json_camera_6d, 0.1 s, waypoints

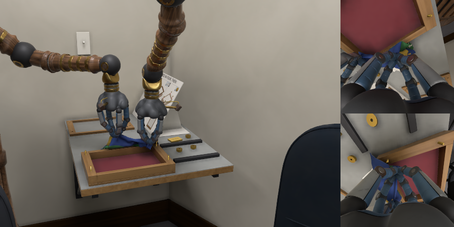R -82 109 1408, -4 96 28, -70 17 -69, 0, tips 0 -8 178, 9 3 178, -4 10 176, -17 1 178. L -230 80 1411, 2 95 30, -85 17 -51, 3, tips 0 7 180, 11 -1 179, 0 -16 177, -10 -2 178. Base. Camera 587, 1 -96 -29
{"right": {"position": [-0.082, 0.109, 1.408], "rotation": [0.712, 0.230, -0.664, -0.701, 0.174, -0.691], "gripper": 0.000, "thumb": [0.000, -0.008, 0.178], "index": [0.009, 0.003, 0.178], "middle": [-0.004, 0.010, 0.176], "ring": [-0.017, 0.001, 0.178]}, "left": {"position": [-0.230, 0.080, 1.411], "rotation": [0.533, 0.245, -0.810, -0.846, 0.173, -0.505], "gripper": 0.003, "thumb": [0.000, 0.007, 0.180], "index": [0.011, -0.001, 0.179], "middle": [0.000, -0.016, 0.177], "ring": [-0.010, -0.002, 0.178]}, "base": [0.000, 0.000, 0.000]}

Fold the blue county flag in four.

{"right": {"position": [-0.085, 0.113, 1.404], "rotation": [0.712, 0.237, -0.662, -0.701, 0.169, -0.693], "gripper": 0.021, "thumb": [0.000, -0.023, 0.179], "index": [0.025, 0.000, 0.178], "middle": [0.000, 0.025, 0.178], "ring": [-0.025, 0.000, 0.178]}, "left": {"position": [-0.226, 0.066, 1.453], "rotation": [0.442, 0.259, -0.859, -0.897, 0.133, -0.422], "gripper": 0.022, "thumb": [0.000, 0.022, 0.179], "index": [0.025, 0.000, 0.179], "middle": [0.000, -0.025, 0.179], "ring": [-0.025, 0.000, 0.179]}, "base": [0.000, 0.000, -0.001]}
